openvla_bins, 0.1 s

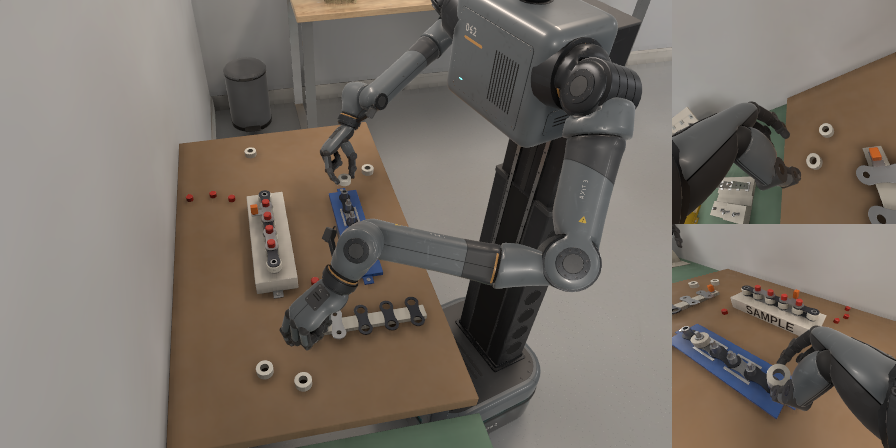R 19 -130 1487, 27 92 30, -92 33 -19, 17, tips 16 24 123, 25 68 125, 6 45 64, -13 42 57. L -51 210 1022, 1 72 69, 82 -41 41, 30, tips 17 -14 124, 26 -78 125, 6 -44 75, -13 -40 67. Base. Camera 1012, -2 -72 -69

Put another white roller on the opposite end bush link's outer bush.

128 131 127 128 128 128 4 128 128 128 128 128 128 128 128 128 128 128 128 128 128 128 128 128 128 80 128 128 128 128 128 128 128 128 128 128 128 128 128 128 128
